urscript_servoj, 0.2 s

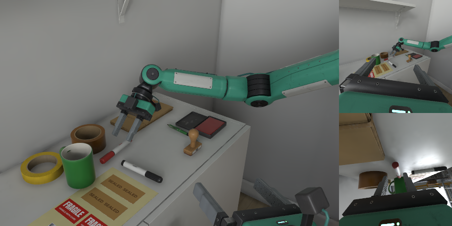R joints 46 36 -21 62 80 -71 124, 786 -386 39, 48 58 -66, -77 63 -1, 44. L joints 37 39 -33 109 108 -43 120, 599 80 225, 27 -96 -7, -94 -24 -23, 110. Torso joints 578. Camera 753 445 582, -12 -86 -49, -99 13 1
servoj([0.7967, 0.6362, -0.3647, 1.0760, 1.3939, -1.2315, 2.1650]) # right
rq_move(153) # right
servoj([0.6519, 0.6861, -0.5779, 1.9021, 1.8906, -0.7478, 2.0990]) # left
rq_move(0) # left
set_torso([0.578])

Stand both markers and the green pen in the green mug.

servoj([0.7836, 0.6385, -0.3614, 1.0848, 1.3955, -1.2266, 2.1636]) # right
